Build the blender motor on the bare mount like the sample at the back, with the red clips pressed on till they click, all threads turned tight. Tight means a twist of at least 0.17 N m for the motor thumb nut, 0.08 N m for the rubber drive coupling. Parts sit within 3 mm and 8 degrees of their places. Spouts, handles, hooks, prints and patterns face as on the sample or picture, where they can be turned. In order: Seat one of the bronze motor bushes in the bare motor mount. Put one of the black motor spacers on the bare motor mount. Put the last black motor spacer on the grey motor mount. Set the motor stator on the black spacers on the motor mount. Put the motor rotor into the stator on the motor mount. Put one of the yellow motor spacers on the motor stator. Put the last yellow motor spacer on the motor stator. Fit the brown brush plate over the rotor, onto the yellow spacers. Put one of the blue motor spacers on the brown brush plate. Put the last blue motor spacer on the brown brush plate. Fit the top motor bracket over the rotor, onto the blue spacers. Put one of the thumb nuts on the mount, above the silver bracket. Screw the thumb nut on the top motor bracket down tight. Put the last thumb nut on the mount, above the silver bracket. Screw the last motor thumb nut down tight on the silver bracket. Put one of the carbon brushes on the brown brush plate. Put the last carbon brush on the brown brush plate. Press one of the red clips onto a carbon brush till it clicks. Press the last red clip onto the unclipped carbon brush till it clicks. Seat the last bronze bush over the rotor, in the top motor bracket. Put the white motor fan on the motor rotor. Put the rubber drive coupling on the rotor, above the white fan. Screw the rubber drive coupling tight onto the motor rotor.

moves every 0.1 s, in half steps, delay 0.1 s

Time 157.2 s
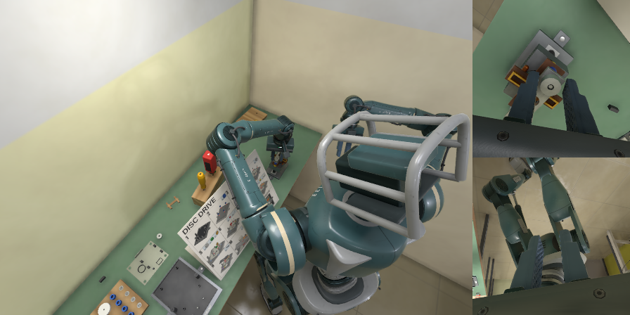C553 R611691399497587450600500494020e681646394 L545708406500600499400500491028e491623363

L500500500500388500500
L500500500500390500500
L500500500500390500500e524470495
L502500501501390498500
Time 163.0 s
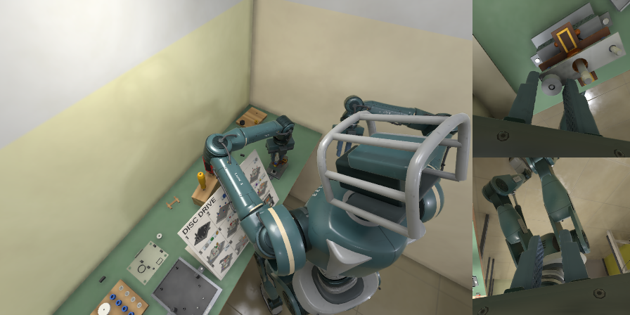C553 R611692399497587450600500494020e681646394 L545708406500600499591501542028e484636365

L500500500500390500500
L500500500500390500500e505482499
L501500498500390500500
L500500500500390500500
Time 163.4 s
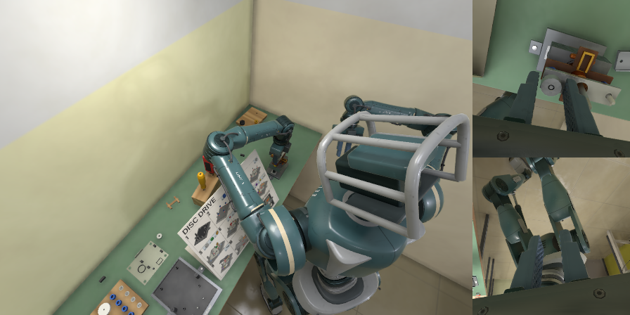C553 R611691399497587450600500494020e681646394 L545708406500600499531501595028e485633364

L500500500500390500500
L500500500500388500500e508480498
L500498500500390500500
L500500500502390501500
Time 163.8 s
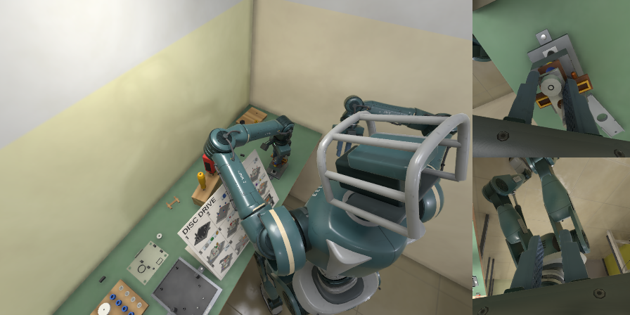C553 R611691399497587450600500494020e681646394 L545708406500600499450501587028e487629364

L500500500502390501500
L500500500500390500500e514476496
L500500500501390498500
L500500500500390500500
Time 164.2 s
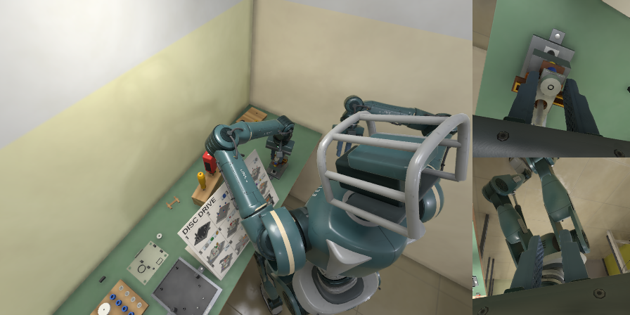C553 R611691399497587450600500494020e681646394 L545708406500600500402500522028e489625363

L500500500500390500500
L502500501500390500500e518472497
L500498500500390500500
L500498500500390500500
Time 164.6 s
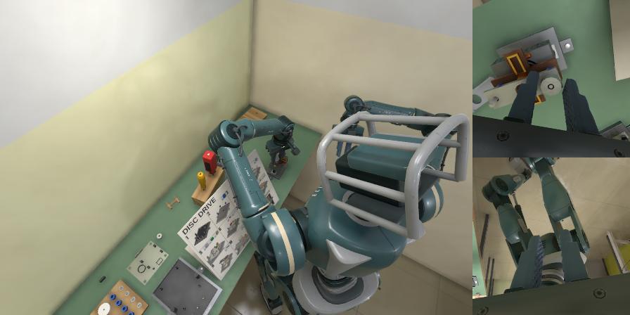C553 R611691399497587450600500494020e681645394 L545708406500600499418500443028e493619363

L500500500500390500500
L500500500500390500500
L500500500500396500500
L500500500500436500500
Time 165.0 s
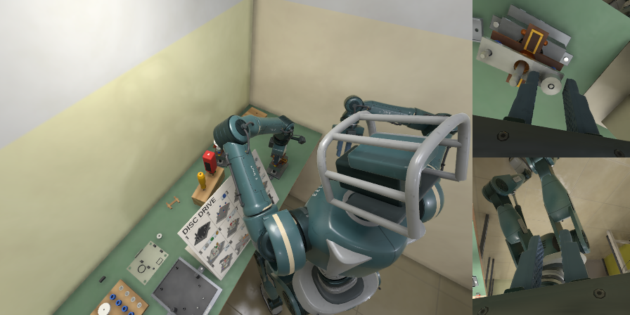C553 R611691399497587450600500494020e681645394 L545708406500600499486499401028e498614362

L500500500500478500500
hold
hold
L500500500500500500472
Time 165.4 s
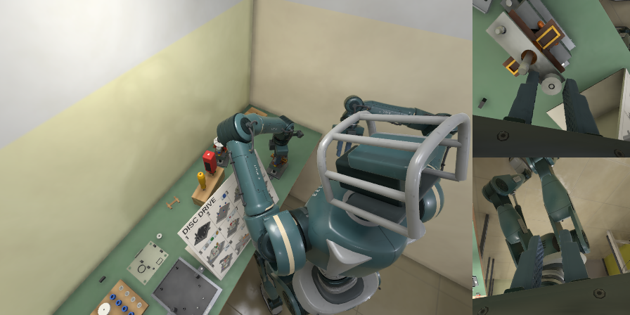C553 R611691399497587450600500494020e681645394 L545708406500600499505499400028e499613362

hold
hold
hold
L500500500500508500500
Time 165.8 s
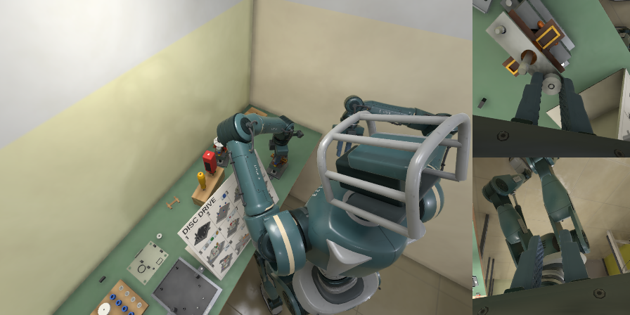C553 R611691399497587450600500494020e681645394 L545708406500600499506499400020e499613362

L500500500500546500500
L500500500500588500500
L500500500500606500500e479522504
L500500500500610500500
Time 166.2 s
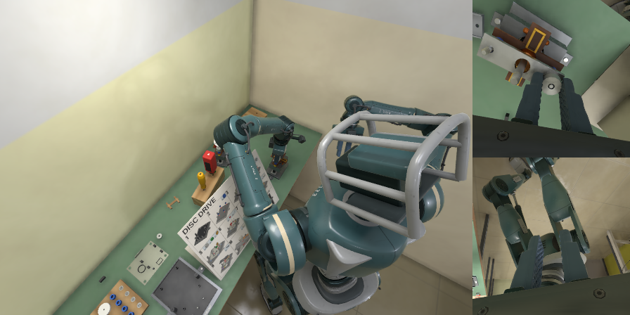C553 R611691399497587450600500494020e681646394 L545708406500600500453499412020e495617362

L500500500500610500500
L500500500500610500500
L500500500500610500500
L500500500500610500500
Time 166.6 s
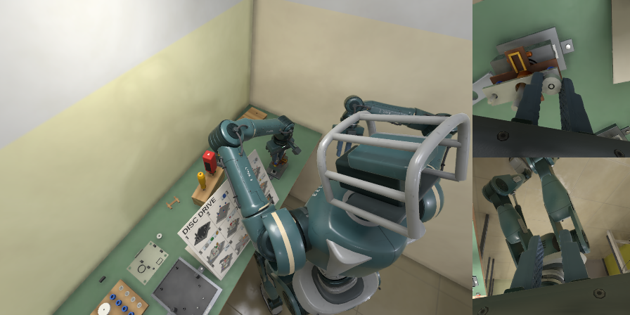C553 R611691399497587450600500494020e681646394 L545708406500600500403500475020e491623363

L500500500500610500500
L498500499500612500500e489520503
L498500499500612500500
L500500500500610500500
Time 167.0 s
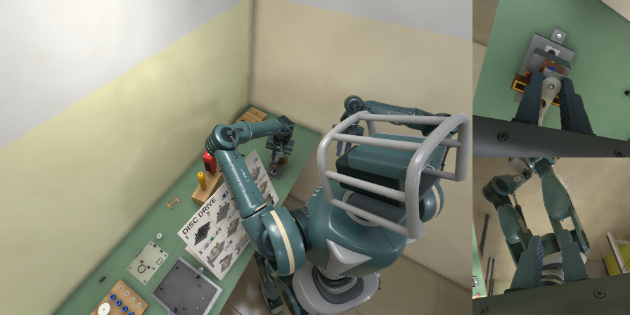C553 R611691399497587450600500494020e681646394 L545708406500600500416500555020e488628364

L500500500499610502500
L500500500500610500500
L498500499500610500500e493514500
L498500499500610500500
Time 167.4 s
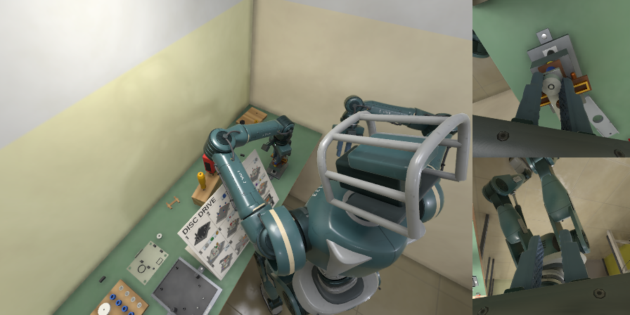C553 R611691399497587450600500494020e681646394 L545708406500600500484500599020e486632364

L498500499500612500500
L498500499500612500500
L500500500500610500500e497508501
L498500499500610500500
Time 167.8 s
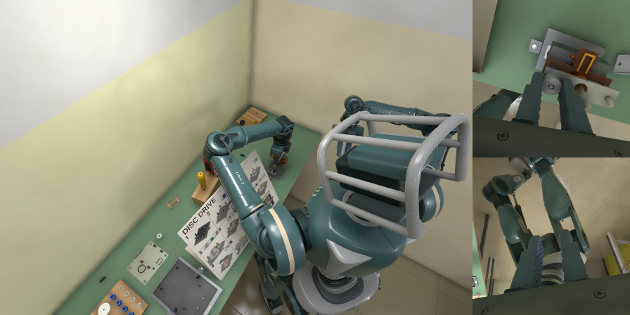C553 R611691399497587450600500494020e681646394 L545708406500600499562500578020e485635364

L498500499500610500500
L498500499500610500500
L498500499500610500500
L498500499500610500500
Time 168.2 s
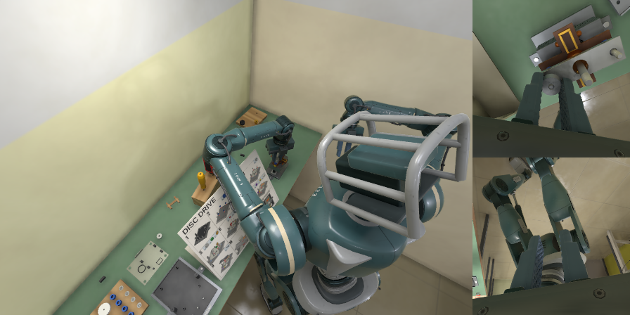C553 R611691399497587450600500494020e681646394 L545708406500600499600500507020e483639365

L498500499500612500500e499508502
L498500499502604501500
L498500499502564501500
L498500499499522502500
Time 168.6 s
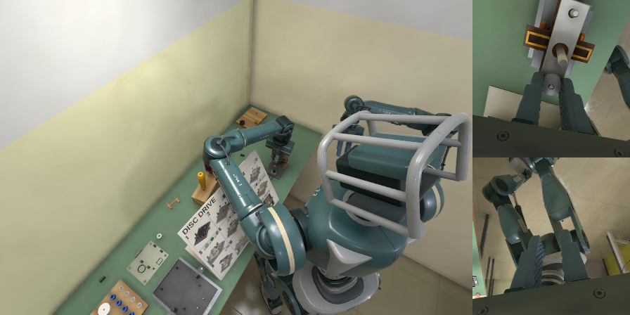C553 R611691399497587450600500494020e681645394 L545708406501600500582500442020e483640365

L498500499499504502500
hold
L498500499500500500510
L498500499500498500509
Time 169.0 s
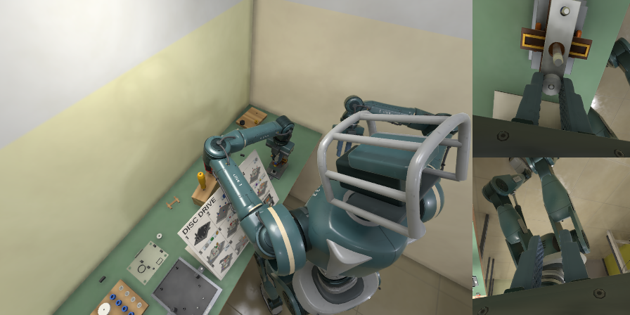C553 R611691399497587450600500494020e681645394 L545708406500600500580500440024e483640365

hold
hold
L502500501500492500500
L502500501500454500500
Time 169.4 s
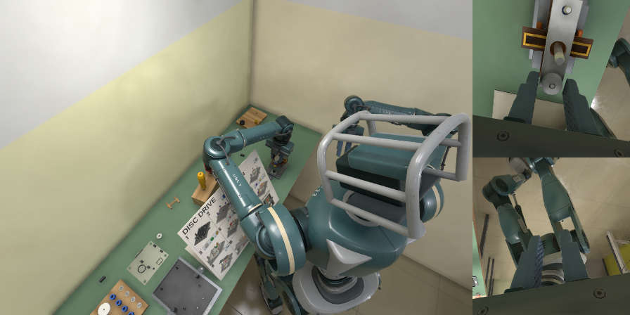C553 R611691399497587450600500494020e681645394 L545708406500600500582500443028e483640365

L500500500500414500500
L500500500500394500500e505482499
L500500500500390500500
L500500500500388500500
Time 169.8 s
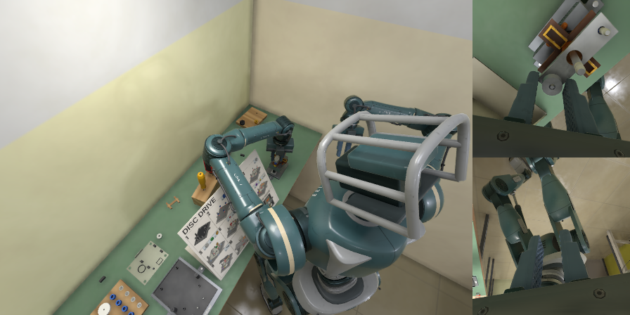C553 R611691399497587450600500494020e681646394 L545708406500600500599500512028e484638365

L500500500500390500500
L500500500500390500500
L500500500500390500500e505482499
L500500500500390500500
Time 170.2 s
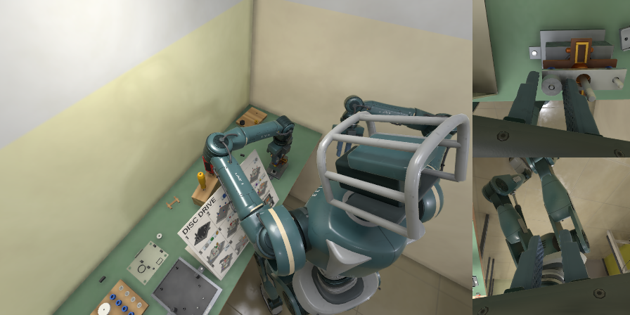C553 R611691399497587450600500494020e681646394 L545708406500600499558501581028e485635365

L500500500500390500500
L500500500501388498500
L500498500501388498500
L500500500500390500500e508478498
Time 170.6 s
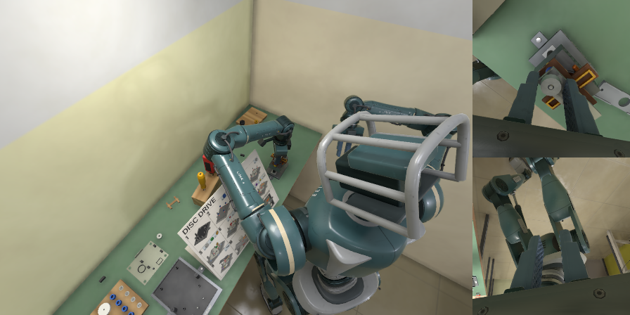C553 R611691399497587450600500494020e681646394 L545708406500600499479501598028e485632364

L500500500500390500500
L500500500500390500500
L501500498500390500500
L500500500500390500500e514474496
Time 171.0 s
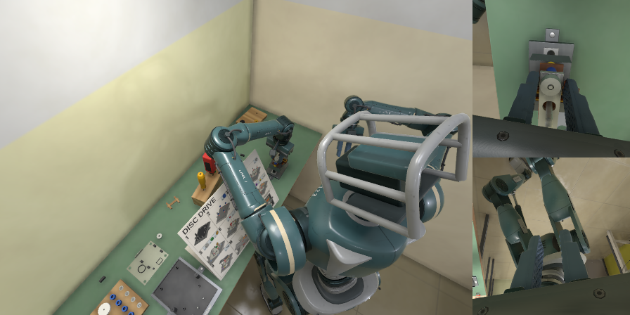C553 R611691399497587450600500494020e681646394 L545708406500600499414500550028e488628364

L502500501500390500500
L500498500500390500500
L500500500500390500500
L500500500500390500500
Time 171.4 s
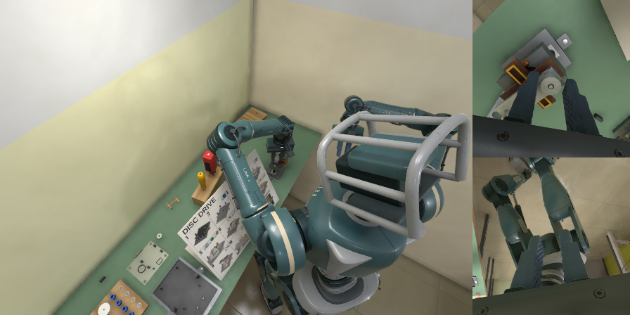C553 R611691399497587450600500494020e681646394 L545708406500600499404500470028e491623363

L500500500500390500500
L500500500500390500500
L500500500500390500500e526470495
L500500500500390500500
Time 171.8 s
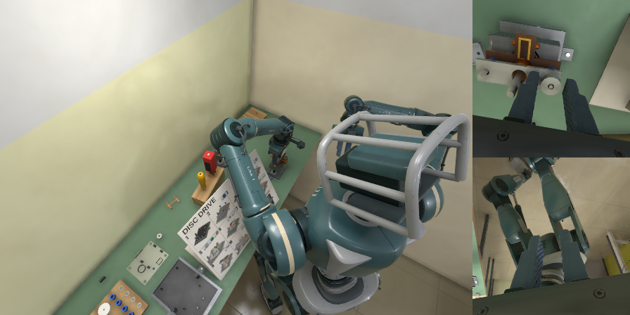C553 R611691399497587450600500494020e681646394 L545708406500600499457499410028e495617362

L500498500500398500500
L500498500500436500500
hold
L500502500500496500500
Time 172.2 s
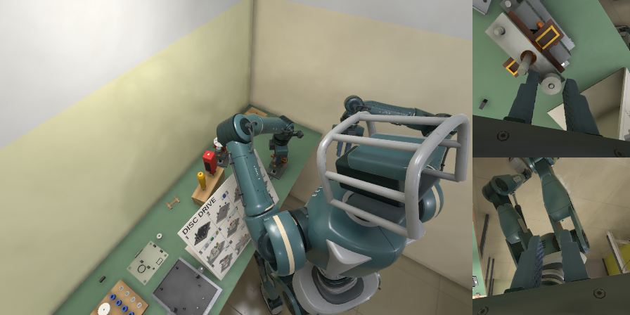C553 R611691399497587450600500494020e681646394 L545708406500600499506499400028e499614361

hold
hold
L500500500500502500472
hold
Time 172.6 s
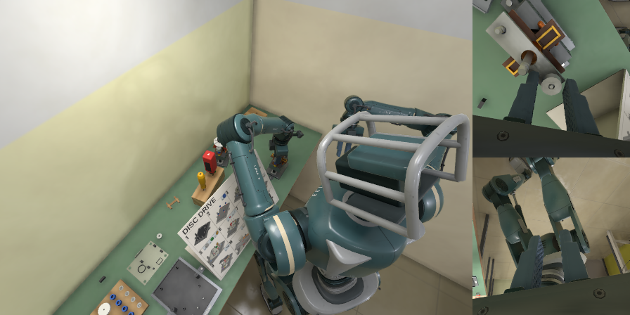C553 R611691399497587450600500494020e681646394 L545708406500600499506499400024e499614362

hold
hold
L500500500500508500500
L500500500500546500500
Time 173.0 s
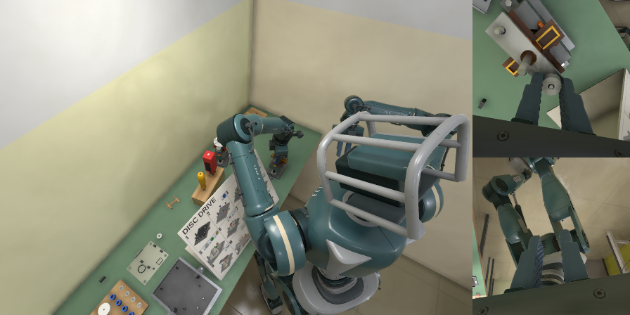C553 R611691399497587450600500494020e681646394 L545708406500600499503499400020e498614362

L500500500500586500500
L500500500500606500500
L500500500500610500500
L500500500500610500500
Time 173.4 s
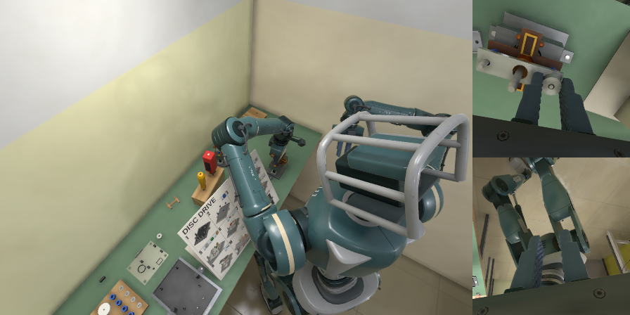C553 R611691399497587450600500494020e681646394 L545708406500600500436500424020e493619363

L500500500500610500500
L500500500500610500500
L500500500500610500500e487516502
L500500500500610500500
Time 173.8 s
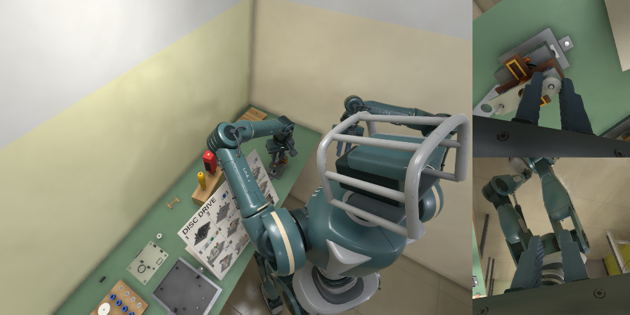C553 R611691399497587450600500494020e681646394 L545708406500600500400500496020e490625363

L498500499500610500500
L498500499500610500500
L500500500500610500500
L500500500499610502500
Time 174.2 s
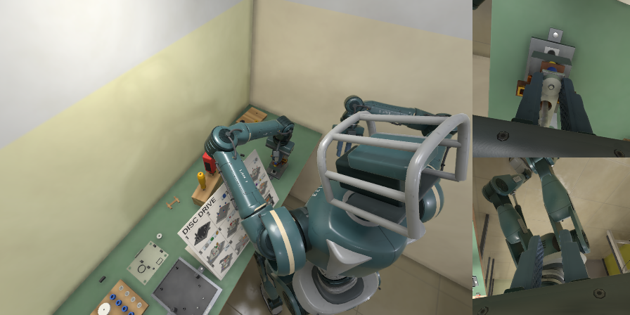C553 R611691399497587450600500494020e681646394 L545708406500600500430500571020e487630364

L500500500500610500500
L500500500500610500500e493512500
L500500500500612500500
L500500500500614500500
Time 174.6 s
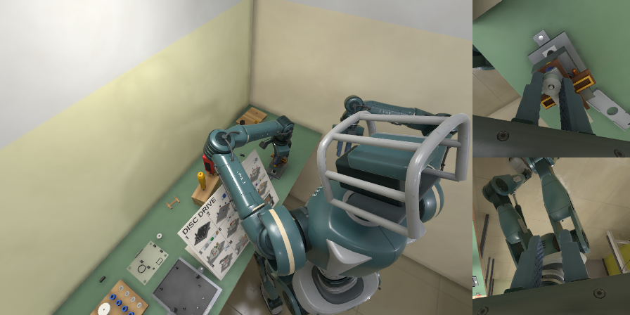C553 R611691399497587450600500494020e681645394 L545708406500600500504500600020e485633364

L500500500500612500500
L500500500500614500500
L501500498500614500500e497510501
L498500499499614502500
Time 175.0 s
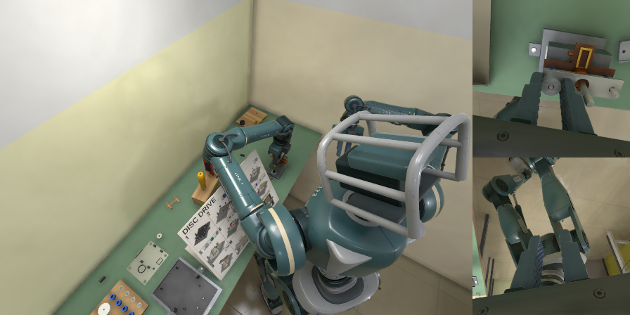C553 R611691399497587450600500494020e681646394 L545708406500600500577500564021e484637365

L498500499499612502500
L498500499500612500500
L499500497500612500500
L498502499500612500500e498504499
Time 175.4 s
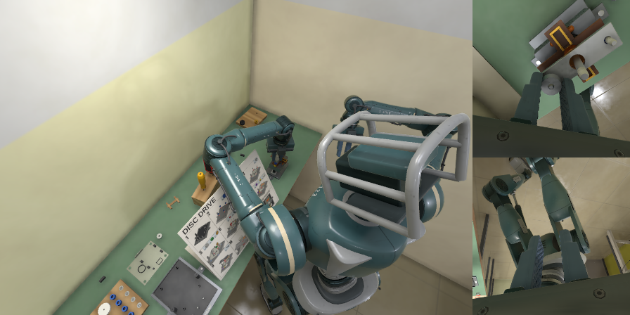C553 R611691399497587450600500494020e681646394 L545708406500600500599500486020e483640365

L500502500500604500500
L500500500499566502500
hold
L500500500500506500500
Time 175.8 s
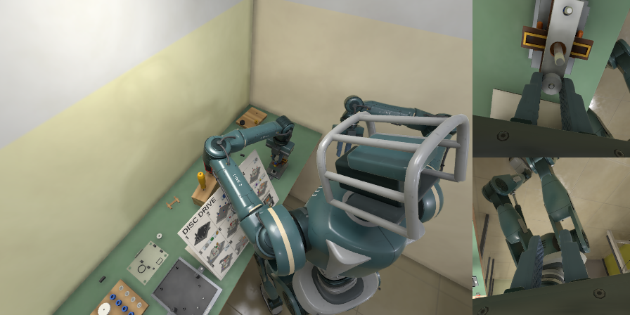C553 R611691399497587450600500494020e681646394 L545708406500600499581500442021e483640365

hold
hold
L500500500500500500510
L500500500500500500508
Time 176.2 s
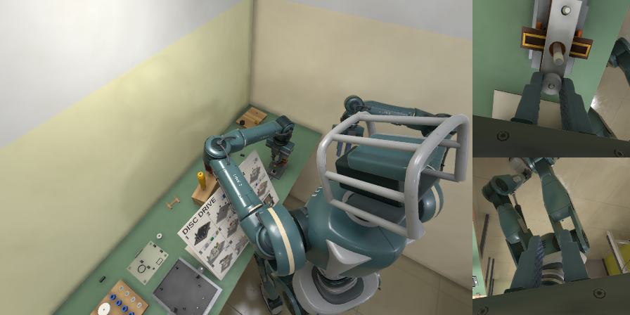C553 R611691399497587450600500494020e681646394 L545708406500600499581500441022e483640365

hold
hold
L500498500
L500488500
L496472500500498500500
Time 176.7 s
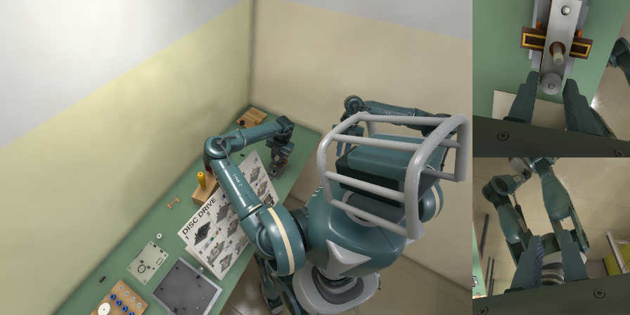C553 R611691399497587450600500494020e681646394 L545708406500600499581500441029e483640365

L477450500500486500500
L453434498500470500500
L423428496500452500500
L399428494500438500500
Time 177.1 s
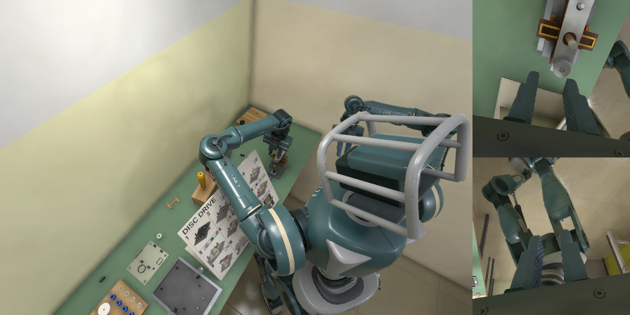C553 R611691399497587450600500494020e681646394 L537696405500600499589500454029e476634358

L389430491500432500500
L387434487500430500500e448470435
L387444475500430500500e447474425
L387454459500430500500e447484417
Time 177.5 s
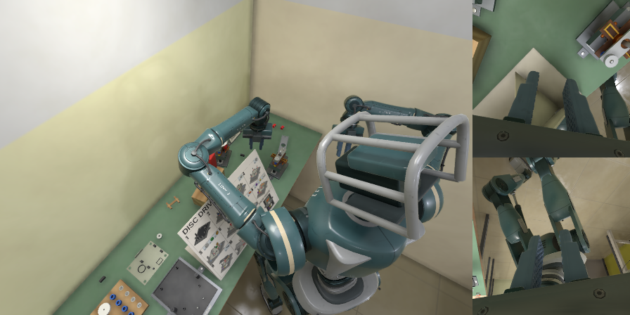C553 R611691399497587450600500494020e681646394 L513681403500600500600500505029e463628343

L386464445499430502500
L387470436499430502500
L389478432500430500500
L389484432498430499500
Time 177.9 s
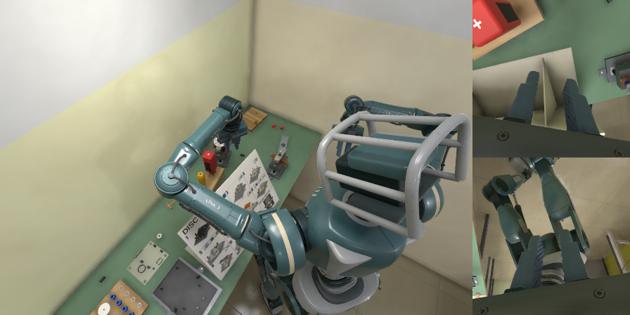C553 R611691399497587450600500494020e681646394 L488674391500600500584500555029e452629322

L394502428497430501500e470524406
L400522425499430502500
L407540422499428502500
L408552420500430500500
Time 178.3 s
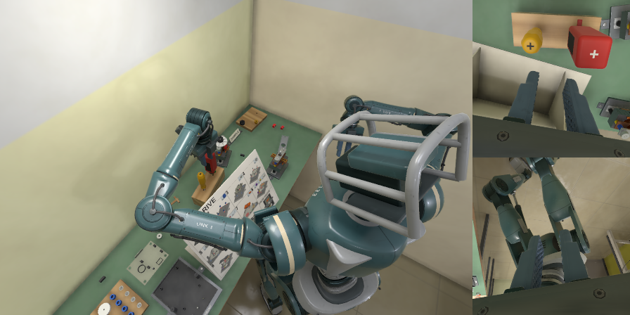C553 R611691399497587450600500494020e681646394 L466676375500600500544500590029e446637302

L410558421500430500500
L414564421499430502500
L421574426497430501500
L426582429500430500500
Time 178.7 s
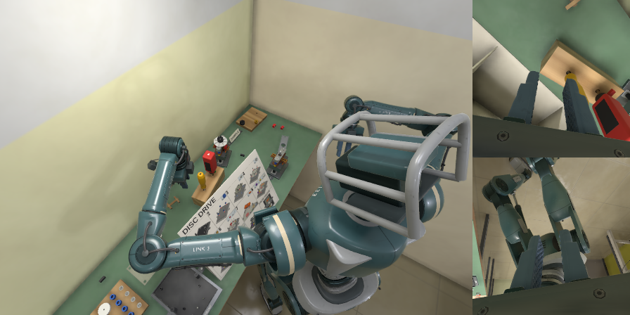C553 R611691399497587450600500494020e681646394 L446689358500600500491500600029e446650283

L430588429500430500500
L432590430499430502500e522540443
L434592431499430502500e522534448
L435592434500432500500e520528458
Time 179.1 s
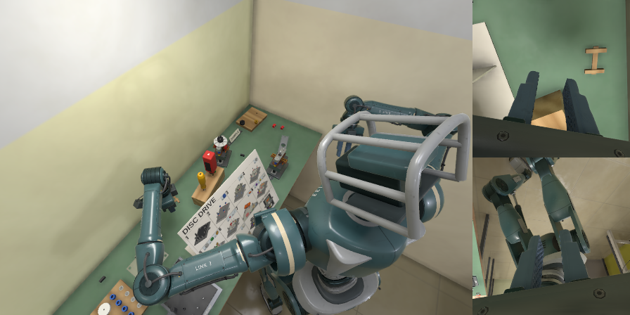C553 R611691399497587450600500494020e681646394 L431708343500600500441501581029e451659269

L438590436500436500500
L446582445500444500500
L464562463499460502500
L482538480499480502500
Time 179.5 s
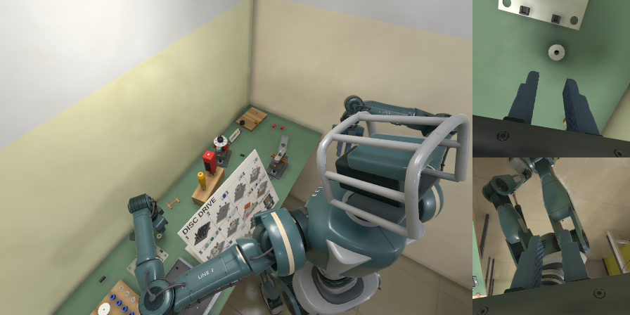C553 R611691399497587450600500494020e681646394 L419727330501600500412501547029e453661265

L492518493502492501500
L498504499502498501500
hold
hold
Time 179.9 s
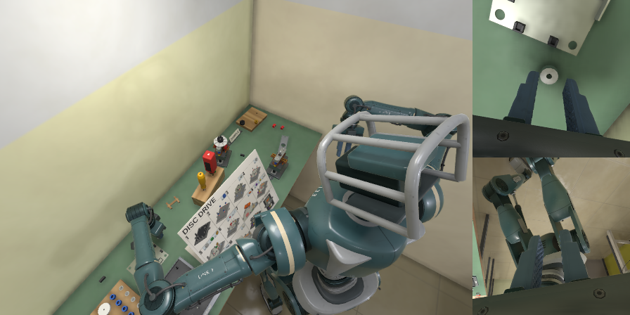C553 R611691399497587450600500494020e681646394 L417731329500600500409500541029e453661264

hold
hold
L500504500
L501510498
L501518498
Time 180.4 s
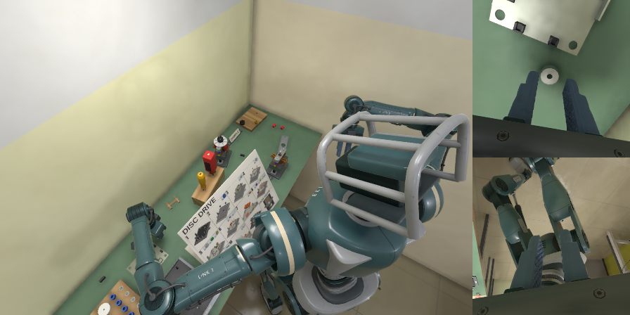C553 R611691399497587450600500494020e681646394 L417732328500600500409500541029e453661264

L501526498
L501526498
L502520501e495490509
L502510501e496490507
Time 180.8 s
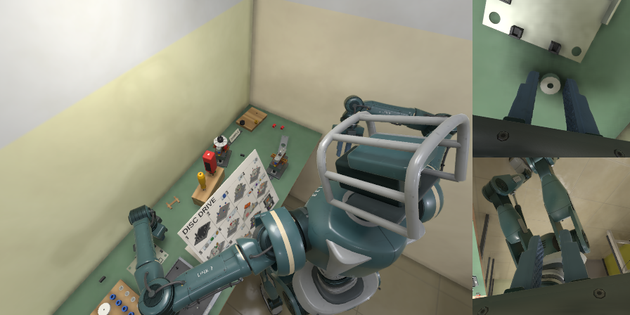C553 R611691399497587450600500494020e681646394 L417737328500600500409500541029e452660266

hold
hold
hold
L500500500500500500471
hold
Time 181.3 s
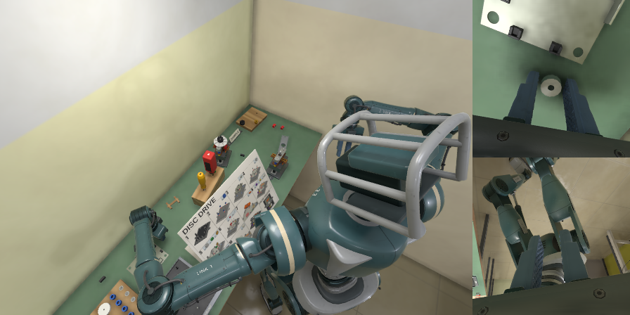C553 R611691399497587450600500494020e681645394 L417737328500600500409500541026e452659266

hold
hold
L500492500
L500480500
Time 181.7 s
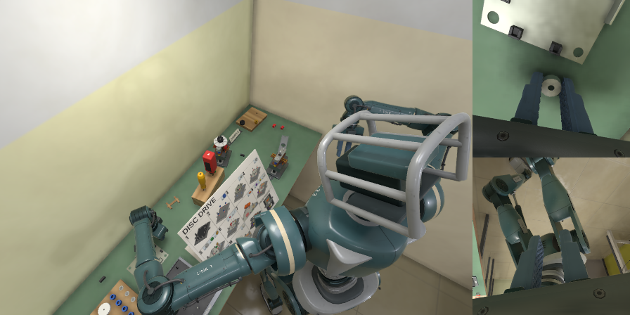C553 R611691399497587450600500494020e681645394 L417736328500600500409500541021e452659266

L506460506
L516436516500498500500
L535420532500494500500
L554414550498492499500
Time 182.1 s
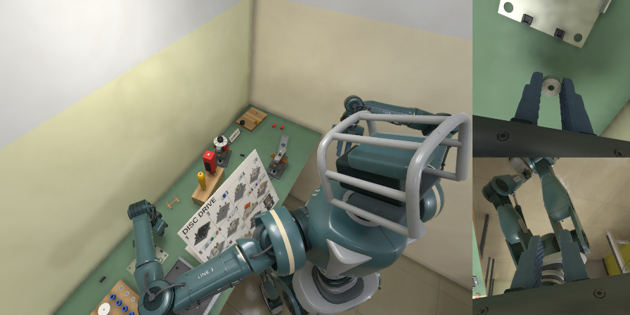C553 R611691399497587450600500494020e681645394 L421724332500600500408500540021e453659264

L566412565498492499500
L572414570500490500500
L573414569500490500500
L575414570501490498500
